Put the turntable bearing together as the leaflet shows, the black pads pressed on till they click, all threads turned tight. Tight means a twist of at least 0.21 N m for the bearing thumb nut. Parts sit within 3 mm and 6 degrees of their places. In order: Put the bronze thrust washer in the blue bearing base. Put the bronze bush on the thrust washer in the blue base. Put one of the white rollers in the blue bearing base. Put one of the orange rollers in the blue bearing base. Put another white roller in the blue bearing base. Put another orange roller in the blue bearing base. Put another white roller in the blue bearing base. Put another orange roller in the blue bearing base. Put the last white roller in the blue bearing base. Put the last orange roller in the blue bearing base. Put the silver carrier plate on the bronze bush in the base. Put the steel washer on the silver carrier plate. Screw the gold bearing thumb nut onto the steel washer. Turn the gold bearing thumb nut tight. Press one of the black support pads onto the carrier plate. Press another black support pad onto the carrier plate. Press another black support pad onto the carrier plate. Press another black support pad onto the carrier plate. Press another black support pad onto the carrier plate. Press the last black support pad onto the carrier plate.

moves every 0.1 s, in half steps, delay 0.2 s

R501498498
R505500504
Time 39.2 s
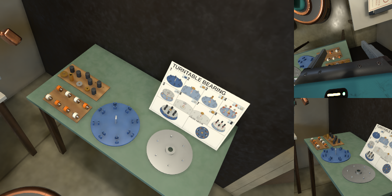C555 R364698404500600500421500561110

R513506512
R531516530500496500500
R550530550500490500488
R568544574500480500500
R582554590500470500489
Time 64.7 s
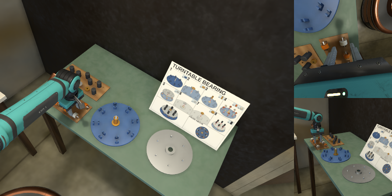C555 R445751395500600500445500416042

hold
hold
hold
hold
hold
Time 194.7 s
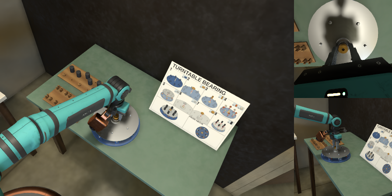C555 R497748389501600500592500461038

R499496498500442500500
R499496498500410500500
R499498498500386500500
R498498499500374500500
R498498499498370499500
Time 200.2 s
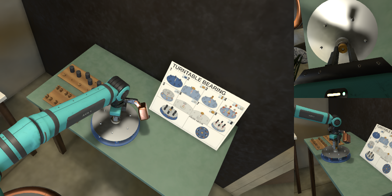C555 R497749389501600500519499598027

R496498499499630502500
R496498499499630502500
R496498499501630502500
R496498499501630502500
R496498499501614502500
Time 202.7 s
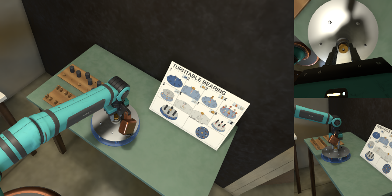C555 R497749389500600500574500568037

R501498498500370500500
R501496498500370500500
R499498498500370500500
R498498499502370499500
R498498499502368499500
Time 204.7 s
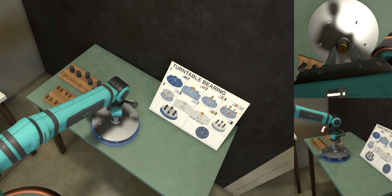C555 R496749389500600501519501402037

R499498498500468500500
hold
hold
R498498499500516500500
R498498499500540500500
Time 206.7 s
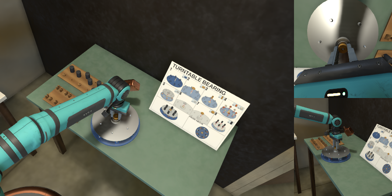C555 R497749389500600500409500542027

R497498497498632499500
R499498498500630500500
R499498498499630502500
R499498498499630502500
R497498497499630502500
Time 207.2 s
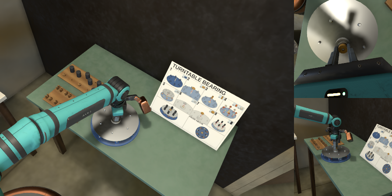C555 R497749389500600501490499600027

R497498497500632500500
R497498497499632502500
R497498497499630502500
R497498497499630502500
R497498497499630502500
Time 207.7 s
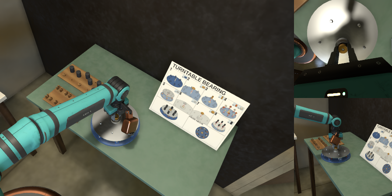C555 R497749389501600501581499558027

R497498497499622502500
R497498497499600502500
R497498497499570502500
R497498497501538502500
hold
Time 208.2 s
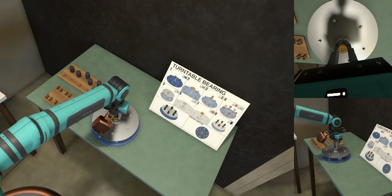C555 R497749389501600500596499470027

hold
hold
R498498499500500500500
hold
hold
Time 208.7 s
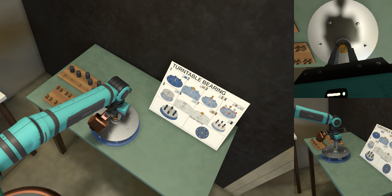C555 R497749389501600501592500460027

hold
hold
hold
hold
hold
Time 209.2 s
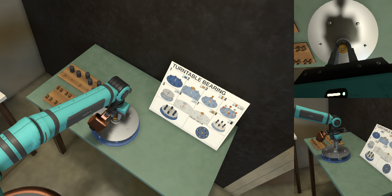C555 R497749389501600501592500460027

hold
R498498499500500500511
hold
hold
hold
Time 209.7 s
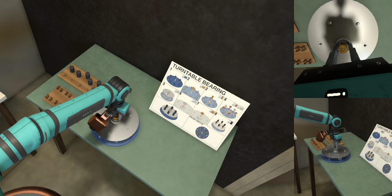C555 R497749389501600501592500460038

R499498498500486500500
R499498498500462500500
R499498498500430500500
R499498498500400500500
R499498498498380499500
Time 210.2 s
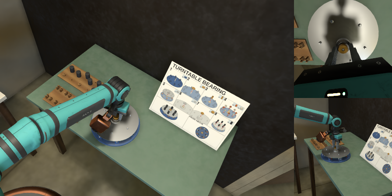C555 R497749389500600500596500473038

R499498498498370499500
R498496499501368498500
R498496499501368498500
R498496499501370498500
R499498498500370500500
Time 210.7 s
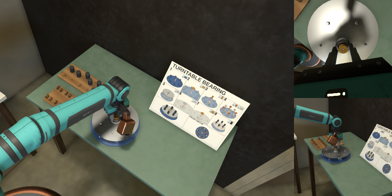C555 R497749389500600500577500564038

R499498498500370500500
R499498498500370500500
R498498499501370498500
R498498499502368499500
R498498499502368501500
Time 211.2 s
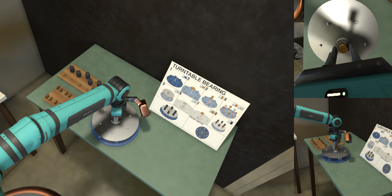C555 R497749389500600499485500599038

R499498498500368500500
R501498498500370500500
R501498498500370500500
R499496498502370501500
R498498499502370501500
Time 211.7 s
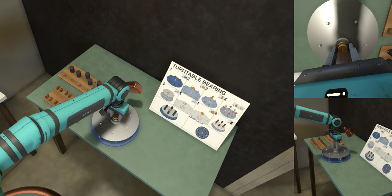C555 R497749389500600500407500536038

R498498499500370500500
R500498500500370500500
R501498498500368500500
R499496498500368500500
R499496498500368500500
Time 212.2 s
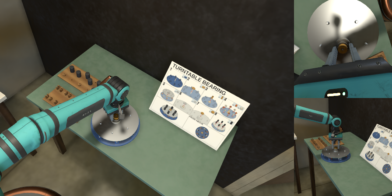C555 R497749389501600500421501438038

R498498499498370499500
R500498500498370499500
R498498499498378499500
R498498499499398502500
R499498498499426502463
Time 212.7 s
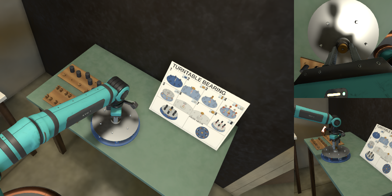C555 R497749389501600501514500401038

R501498498498460499500
hold
hold
hold
hold
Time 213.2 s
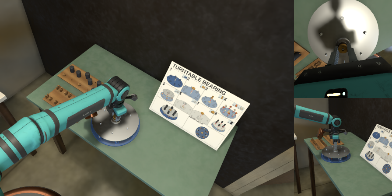C555 R497749389500600500554500416027

R498498499500522500500
R498498499500546500500
R498498499500580500500
R499498498500602500500
R499498498502616501500
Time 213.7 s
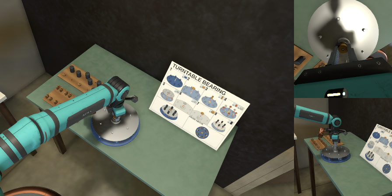C555 R497749389500600500538500408027

R499498498502620501500
R499498498502622501500
R499498498502620501500
R499498498502608501500
R499498498500596500500
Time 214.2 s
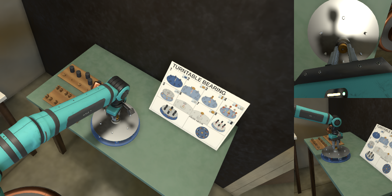C555 R497749389500600500449500414027

R499498498500584500500
R499498498500578500500
R499498498500576500500
R497498497500574500500
R497498497500574500500
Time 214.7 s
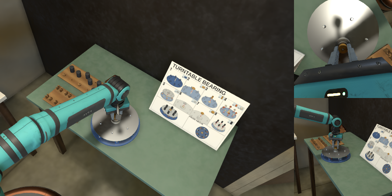C555 R497749389500600500405500469027

R497498497500574500500
R497498497500576500500
R497498497500576500500
R497498497500574500500
R497498497500574500500
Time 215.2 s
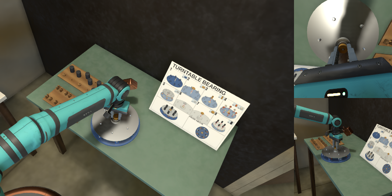C555 R497749389500600500404500528027

R497498497500574500500
R497498497500574500500
R497498497500574500500
R497496497500576500500
R497496497500576500500
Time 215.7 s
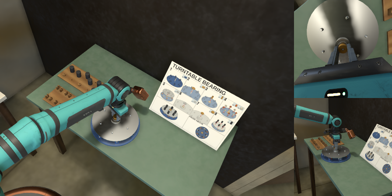C555 R497749389500600500436500577027

R497496497500574500500
R497496497500558500500
R500498500500480500500
hold
R500498500
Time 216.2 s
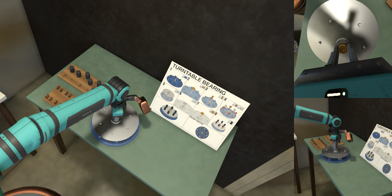C555 R497749389500600500482500598027

hold
hold
R498498499500512500500
R498498499500524500500
R498498499500524500500
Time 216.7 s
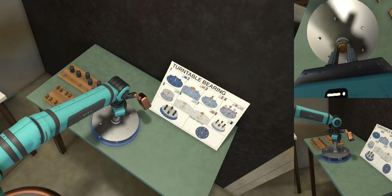C555 R497749389500600500464500593027

hold
hold
hold
R498498499500502500516
hold
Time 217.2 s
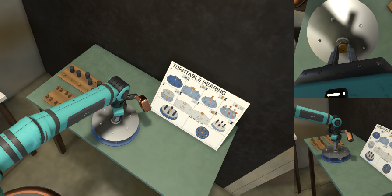C555 R497749389500600500474500597027

hold
hold
hold
hold
R501486498
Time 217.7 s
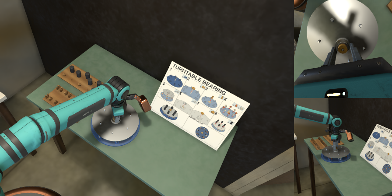C555 R497749389500600500475500597043

R498472499
R495448503
R488430513
R466434544
R441452575500498500500
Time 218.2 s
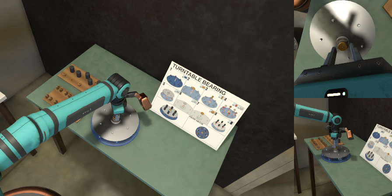C555 R496743390500600500475500597043

R423480601500496500500
R417496609
R413506612502496501500
R413508612
R414512611502496501500
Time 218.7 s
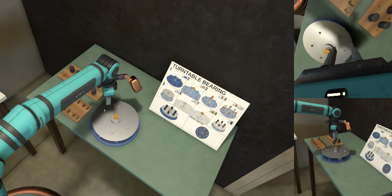C555 R483736409501600499473501596043

R420520606
R436538584
R456554558
R477552529
R490540512
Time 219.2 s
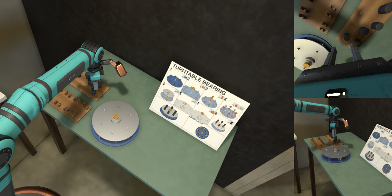C555 R465742432501600500471501596043

R498522499
hold
hold
hold
hold
